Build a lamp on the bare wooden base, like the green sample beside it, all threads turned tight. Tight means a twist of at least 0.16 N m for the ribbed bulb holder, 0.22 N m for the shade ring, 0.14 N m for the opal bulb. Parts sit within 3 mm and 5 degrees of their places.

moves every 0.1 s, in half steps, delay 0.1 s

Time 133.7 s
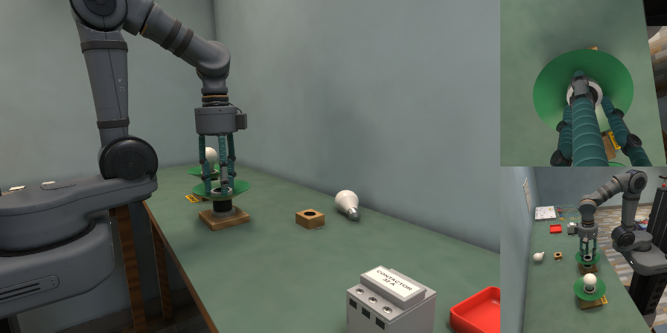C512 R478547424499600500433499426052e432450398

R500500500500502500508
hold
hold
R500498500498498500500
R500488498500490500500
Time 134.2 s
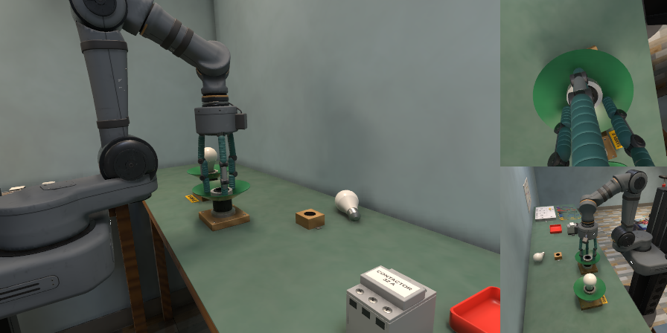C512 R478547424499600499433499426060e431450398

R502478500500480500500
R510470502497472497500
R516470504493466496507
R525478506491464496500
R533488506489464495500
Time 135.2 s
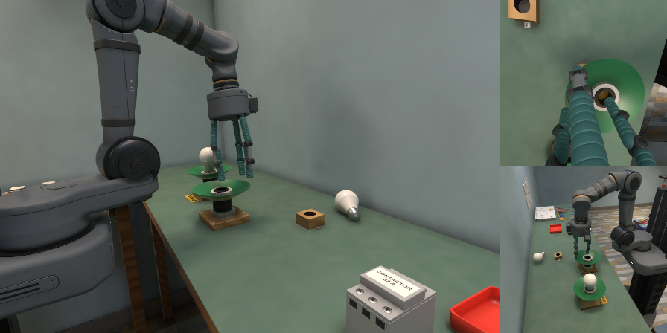C512 R491539427508599486484488402067e441451403

R543500509486464497500
R543500509486466499500
R543500511486466499500
R543500511486466499500
R541498508485466501500
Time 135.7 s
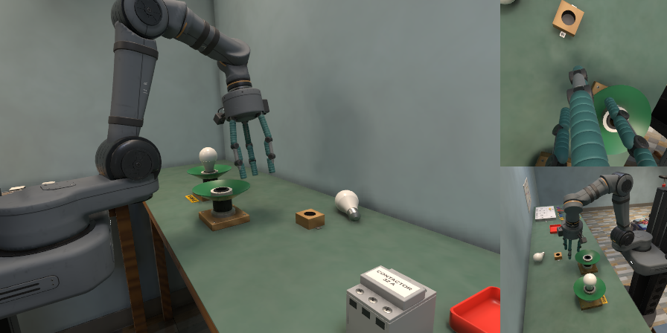C512 R503539429516596477516474405067e449453410

R543498509484466500500
R543500509484466500500
R543500511483466502500
R543500509483466502500
R545500509483468504500
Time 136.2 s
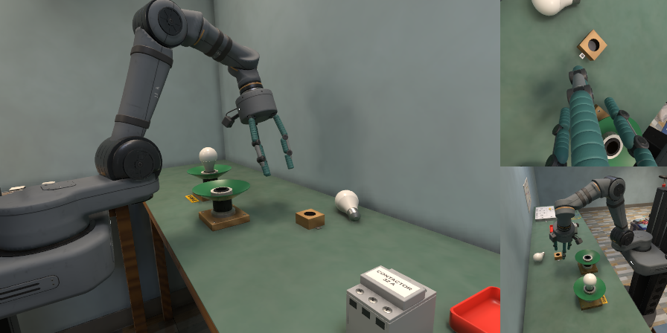C512 R514539432523592468546461420067e456457417

R543498509481468503500
R543498509481468503500
R541500510481468503500
R543500511480468505500
R543500511480468507500
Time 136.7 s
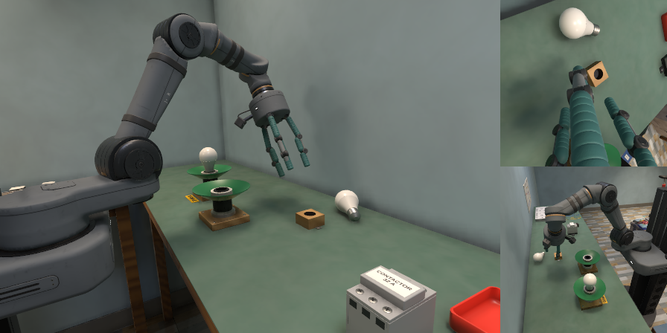C512 R526538434530587460568451446067e464462425

R543502509480470507500
R541502508478470507500
R539504508478470507500
R537508509478472507500
R535510509477472509500
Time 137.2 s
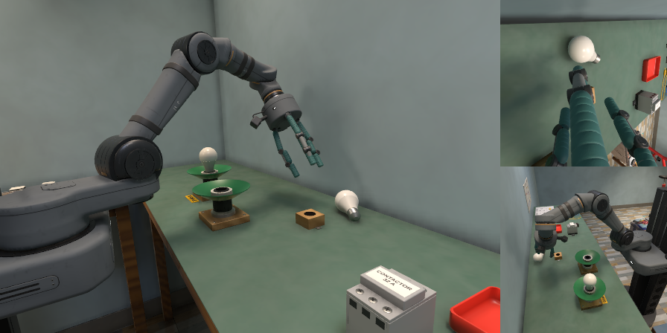C512 R537539437536580452583450478067e470470432

R533512508477472509500
R530516505477472511500
R528520505477472511500
R525524506477474511500
R519526505477478509500
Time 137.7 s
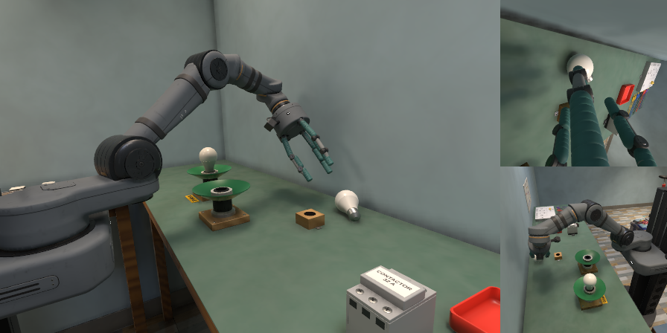C512 R545544438541572445590457511067e475479438

R515526499484484506500
R514522495491490504500
R508512494
R503504497500498500500
hold
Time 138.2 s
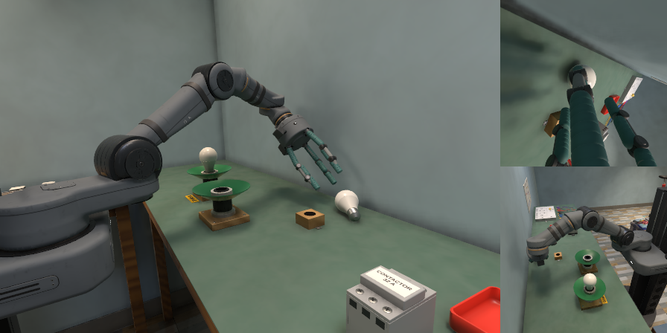C512 R549549438544568441590464525067e477482440

hold
R512518484
R524536469
R528544462
R525540465
